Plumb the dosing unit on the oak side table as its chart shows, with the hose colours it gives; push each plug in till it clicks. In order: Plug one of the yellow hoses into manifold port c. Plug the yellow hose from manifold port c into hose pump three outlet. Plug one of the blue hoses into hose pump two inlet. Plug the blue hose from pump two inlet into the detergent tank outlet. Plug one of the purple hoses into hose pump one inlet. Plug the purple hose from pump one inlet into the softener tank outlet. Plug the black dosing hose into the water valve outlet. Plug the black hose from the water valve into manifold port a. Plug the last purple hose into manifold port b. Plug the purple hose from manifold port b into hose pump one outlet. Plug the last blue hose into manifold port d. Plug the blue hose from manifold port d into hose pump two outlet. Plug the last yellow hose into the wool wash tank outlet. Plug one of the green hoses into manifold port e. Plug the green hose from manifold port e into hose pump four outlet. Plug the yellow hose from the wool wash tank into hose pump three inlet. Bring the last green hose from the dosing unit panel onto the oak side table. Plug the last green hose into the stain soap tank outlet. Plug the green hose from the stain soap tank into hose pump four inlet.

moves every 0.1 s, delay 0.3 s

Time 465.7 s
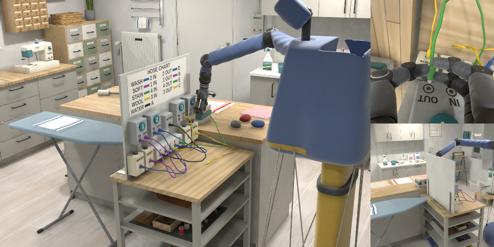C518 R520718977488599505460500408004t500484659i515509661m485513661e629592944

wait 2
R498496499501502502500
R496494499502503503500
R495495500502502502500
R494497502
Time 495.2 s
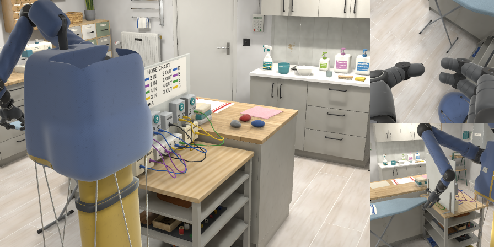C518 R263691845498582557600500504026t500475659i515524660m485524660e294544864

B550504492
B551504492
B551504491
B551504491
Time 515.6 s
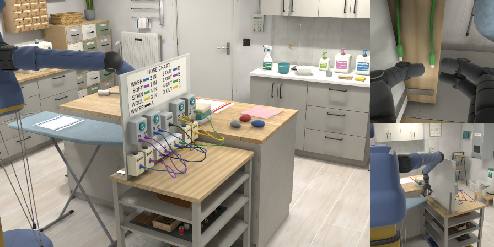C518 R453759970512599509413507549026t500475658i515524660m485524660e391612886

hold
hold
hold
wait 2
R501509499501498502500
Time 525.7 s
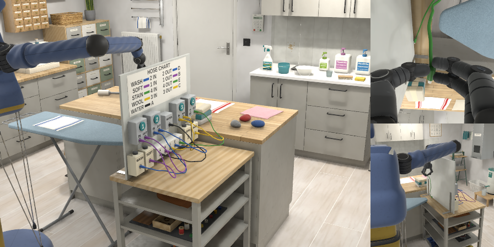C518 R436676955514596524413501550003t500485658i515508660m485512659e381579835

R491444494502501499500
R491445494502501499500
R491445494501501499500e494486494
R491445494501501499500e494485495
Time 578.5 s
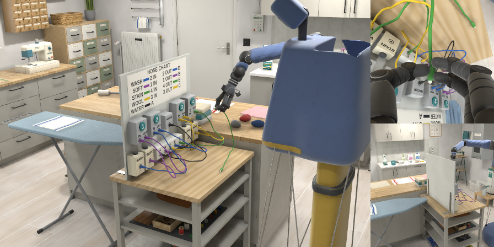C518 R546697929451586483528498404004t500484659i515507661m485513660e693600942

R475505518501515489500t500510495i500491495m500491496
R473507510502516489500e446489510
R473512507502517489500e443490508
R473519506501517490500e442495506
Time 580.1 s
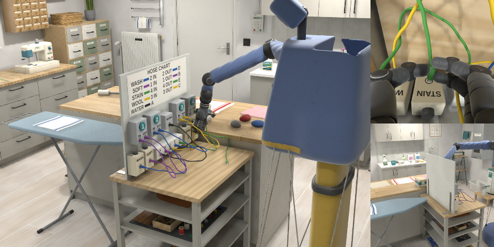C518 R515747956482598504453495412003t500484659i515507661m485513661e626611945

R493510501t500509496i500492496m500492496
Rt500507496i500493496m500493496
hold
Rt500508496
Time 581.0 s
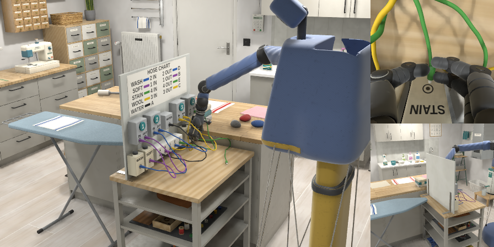C518 R510756957481598505453495412003t500484659i515507661m485513661e620617943

hold
R497497502500501501500
R494497506500502501500
R492497506
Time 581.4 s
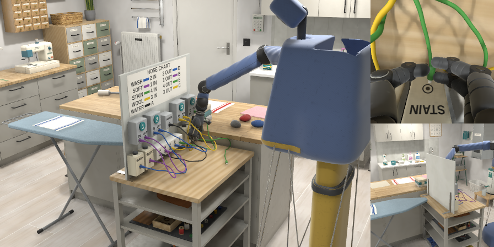C518 R510756957481598505453495412003t500484659i515507661m485513661e620617943

R492498504
R494498503
R495498502
R496498501t500509495i500492495m500492496
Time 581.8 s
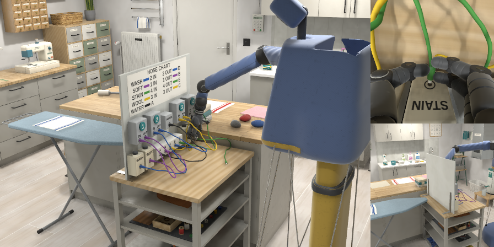C518 R507756960481598504451494413003t500484659i515507661m485513661e618617943

R496498501t500510495i500491495m500491496
Rt500510494m500491495
Ri500491494
hold
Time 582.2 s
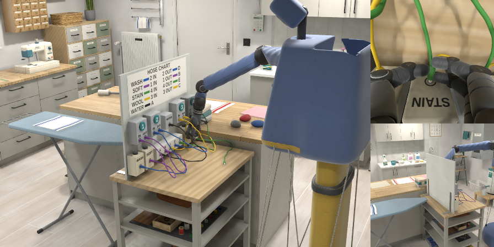C518 R505756961480598505451495413003t500484659i515507661m485513661e616618942

hold
R497498501
R495498501
hold
hold
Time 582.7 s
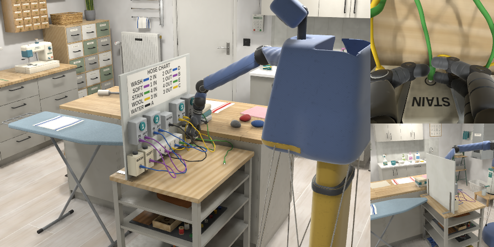C518 R505756961480598505451495413003t500484659i515507661m485513661e616618942

hold
hold
R497498500t500512493i500489493m500489494e490500498
R496498501t500519489i500484490m500483491
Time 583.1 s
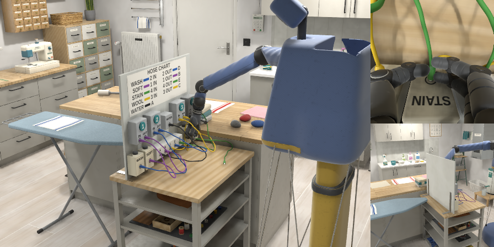C518 R504756962480598505451495413004t500484659i515507661m485513661e616618942

R494497502t500521486i500482488m500481489
R492497503
R491498503t500521486i500482488
R490498504
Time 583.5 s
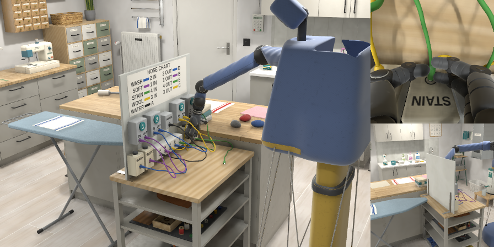C518 R504756962480598505451495413003t500485659i515507661m485513661e615618942

Ri500482488
hold
hold
R497497500t500519488i500485490m500483490
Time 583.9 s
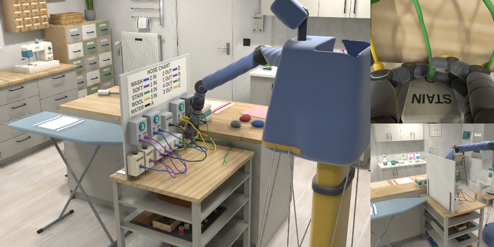C518 R503756962480598505452495413002t500485659i515506661m485513661e614618942

R500497498t500508494i500498495m500493495
Rt500495498i500512498m500506498
R500498498t500490500i500515499m500510499
R502497496t500489501i500515499m500512500
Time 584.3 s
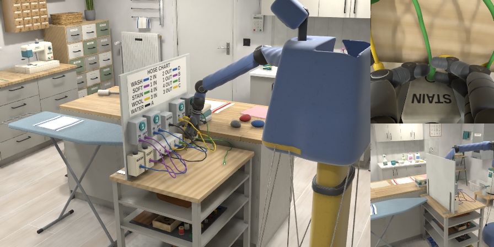C518 R503756962479598506452495413002t500485659i515506661m485513661e614618942

R506497494i500510501m500510501
R509497493t500498500i500504500m500507500
R510496493m500504500
R510494493i500499500
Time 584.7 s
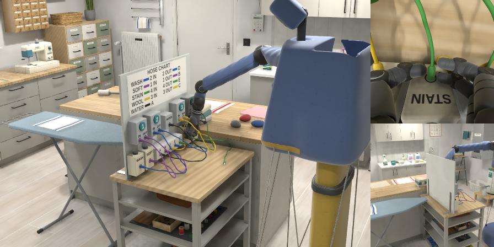C518 R504756962479598505452495413025t500475658i515522660m485523660e616618942

R510493493m500500501
R507495495500500500500
R503497497m500498500
Rm500498500
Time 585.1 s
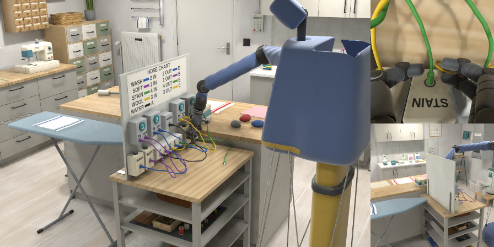C518 R507755960480598505451495413029t500474658i515524660m485527660e619617943

Rm500498499
R500497498m500498500
R502488498502496497500m500498500
R504478497504490495500m500498500e488485499
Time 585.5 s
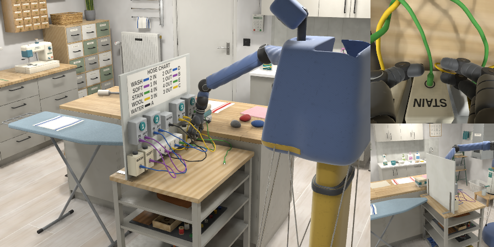C518 R509754959480598505451495413027t500475658i515524660m485526660e621616944

R506476495503481496500e495481500
R510481493501472498500e502484502
R512483493500468499500e507485502
R512483493499467499500e505486502
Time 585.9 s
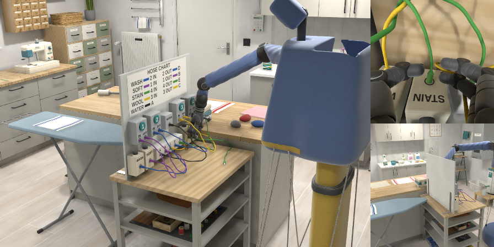C518 R510749958484598506460499408026t500475658i515524660m485523660e620610944

R512480494500468498500e503484502
R511476492500468498500e501481500
R510473491500467499500
R512472490500467499500
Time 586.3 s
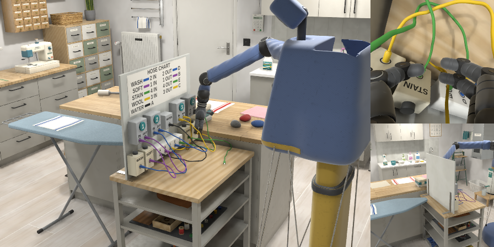C518 R515742956484599499507500400026t500475658i515524660m485523660e624603945

R517469485500468499500e510486501
R522467479500468499500e516491502
R527469472500469499500m500501500e520488502
R529472467499471499500e519485501
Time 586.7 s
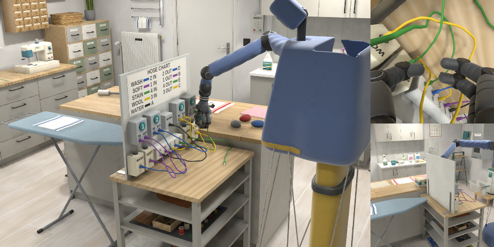C518 R520731952487599493553501415026t500475658i515524660m485523660e628594945

R530484461499475499500e518490501
R529498457499478499500e513498501
R528511456499481499500
R526519456499484499500e511519503
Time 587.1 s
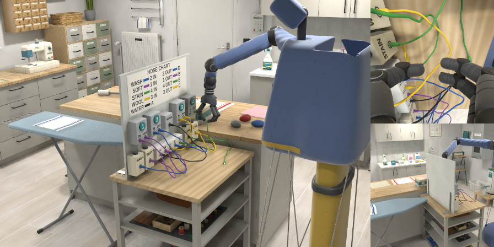C518 R532719940492599489584501446026t500475658i515524660m485524660e639588946

R524523458500486499500e508523503
R523526460500487500500e505518502
R520532463499489500500
R516538468499491500500
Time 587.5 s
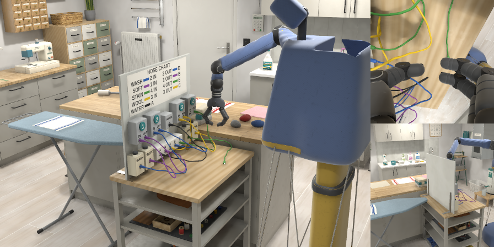C518 R542724924495599487595500469026t500475658i515524660m485524660e642591947

R511543475499493500500
R508544481500495500500
R506536487500496500500
R504525491e500526499
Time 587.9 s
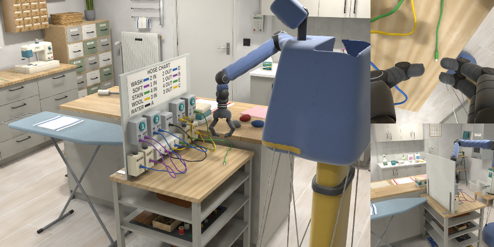C518 R550738909498599486599500485026t500475658i515524660m485524660e641599947

R502512495500499501500
R502503497
hold
hold
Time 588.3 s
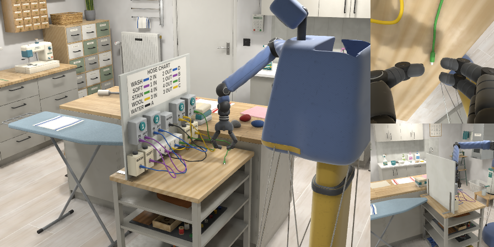C518 R553755903500599486600499491026t500475658i515524660m485524660e638611947

hold
hold
R500508498
R500518497500499500500
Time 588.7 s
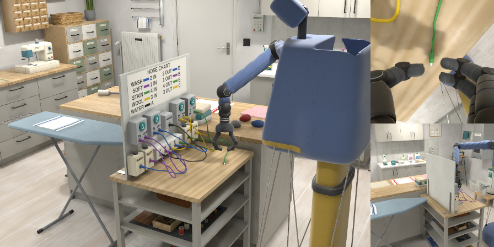C518 R553755903499599486600500492026t500475658i515524660m485524660e638611947

R499527496500498499500
R498530496500497499500
R499527496
R500521497
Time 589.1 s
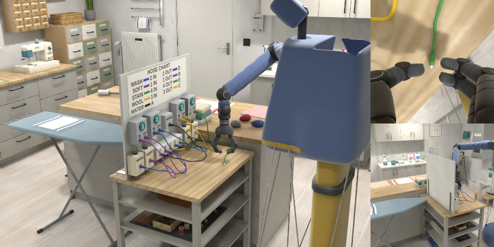C518 R553763902500599486600499493026t500475658i515524660m485524660e635615946

R501514499e494508498
R501510498
R500505498
hold
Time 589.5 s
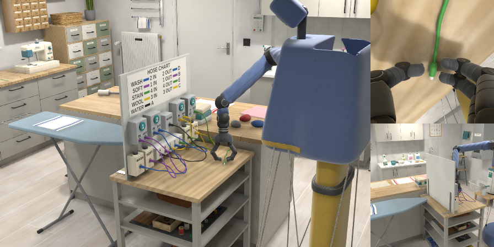C518 R552773902501599486600498495026t500475658i515524660m485524660e630620945

R500499499
hold
Rt500504500i500497501m500496500
R500500499t500505501i500496501m500495500
R500501499i500496501m500495500
R500502498t500503500i500496501m500495500
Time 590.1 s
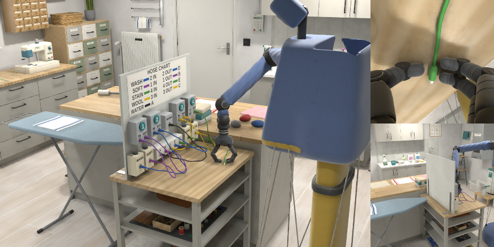C518 R552775901501599486600499495026t500475658i515523659m485524660e630621945

Rt500503500i500496501m500495500
Rt500503500i500496501m500495500
Rt500503500i500497501m500495500
Rt500503500i500497502m500495500
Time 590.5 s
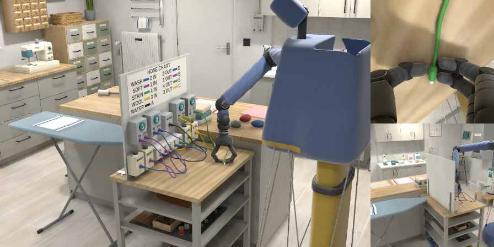C518 R553775901501599486600498495016t500480659i515519659m485518660e630621945

Rt500499500i500497502m500500499
Ri500497502m500501500
Ri500496501
R500501499i500496501
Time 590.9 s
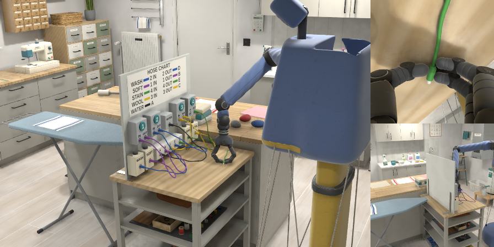C518 R552775901501599486600499495009t500483659i515515659m485513661e630621945

hold
Ri500497501
Ri500497501
Ri500496501
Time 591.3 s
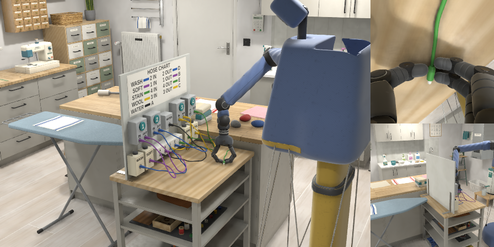C518 R553775901501599486600499495009t500481658i515511659m485515660e630621945

hold
Ri500496501
hold
Ri500496501
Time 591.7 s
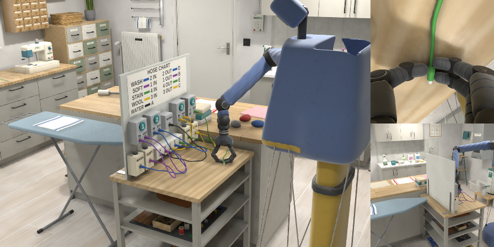C518 R553775901501599486600499495009t500481659i515509659m485515660e630621945

Ri500496501
hold
Ri500496501
Rt500504499i500499500m500498499
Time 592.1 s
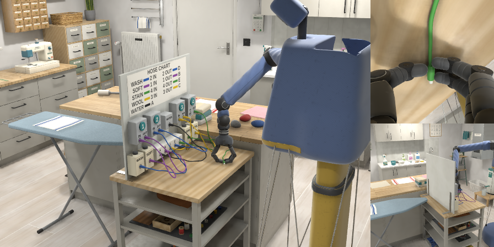C518 R553775901501599486600499495008t500480659i515508659m485515660e630621945

Rt500509496i500496498m500494497
Rt500514493i500492496m500490495
Rt500514492i500490495m500489494
Rt500513493
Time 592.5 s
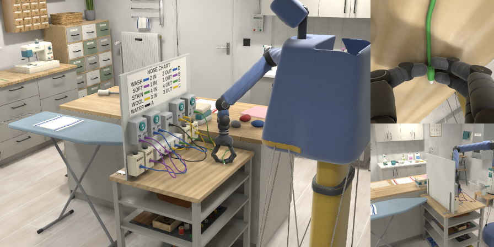C518 R553775901501599486600499495008t500481659i515507659m485515660e630621945

hold
Rm500490495
R500495499t500510495i500491496
R500486498500500500500m500491496
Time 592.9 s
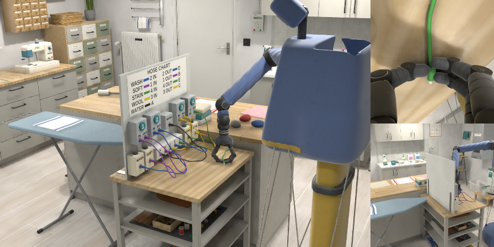C518 R553775901501599486600499495004t500484657i515507659m485513660e630621945

R499474494500506500500t500508496i500492496m500493497
R498465490500515501500t500506497i500493497m500494498
R497460487500521502500t500505498i500494497m500495498e520485504
R498459486499523502500t500503499i500495498m500496499
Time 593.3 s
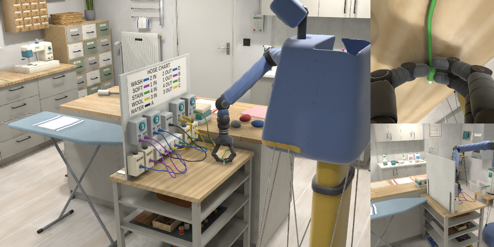C518 R552771901500599486600499494004t500484658i515508660m485513660e632619945

R497460490498524502500i500495498m500497499
R497463495498525503500
R497465502497524505500
R499467507495523507500
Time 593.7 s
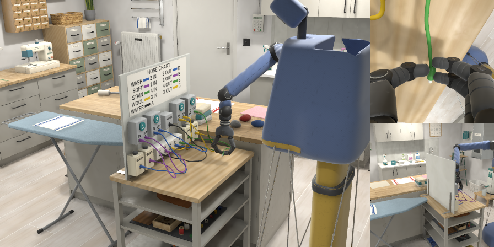C518 R551755896493599486593501463005t500484658i515508662m485513660e642613947

R500469510495523508500t500504498m500496498
R500470510495523508500t500505498i500494496e545495497
R499469510495523509500m500495498e544495495
R499469511495523509500i500493496e544494494
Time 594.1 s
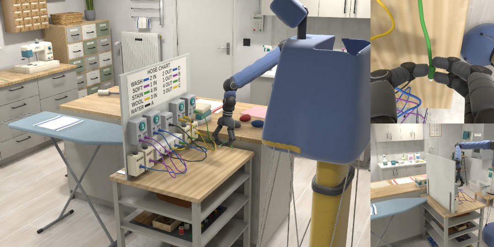C518 R550741898480597486574505433005t500483659i515509662m485513661e660610947

R498470512496524508500t500506497m500494497
R496470515497524507500t500507497
R495472520498524505500i500492495
R492471526499524502500t500508496m500493496
